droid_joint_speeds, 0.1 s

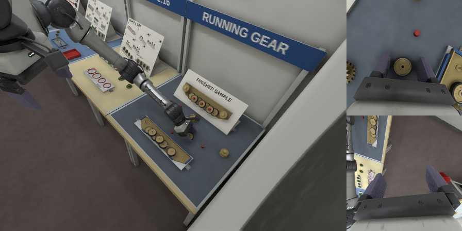R joints 109 11 -84 86 -72 97 46, 496 37 537, 2 6 -100, 51 -86 -5, 94. L joints 23 33 -19 63 18 -41 -151, 618 485 24, 63 22 -74, 32 -95 0, 61. Torso joints 460. Base. Camera 894 21 799, -44 48 -76, 70 71 5

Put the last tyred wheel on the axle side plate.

[0.00, 0.00, 0.00, 0.00, 0.00, 0.00, 0.00, 0.00, 0.01, 0.00, -0.01, -0.03, 0.02, 0.02, -0.02, 0.63, 0.000, 0.000, 0.000, 0.00]
